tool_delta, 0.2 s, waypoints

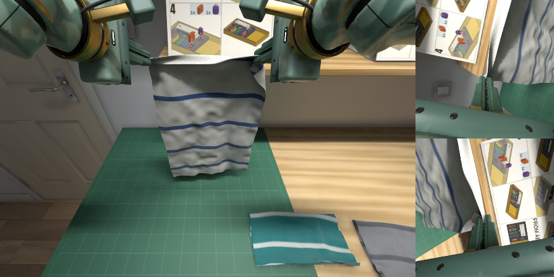R 102 113 349, -21 50 84, 0 -86 51, 2. L -123 116 349, 22 51 84, -1 86 -52, 2. Base. Head 0 43. Camera 1369, 0 68 73, 100 0 0

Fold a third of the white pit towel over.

R495502501500496500501 L495499501500496500501 B500500500 E500500
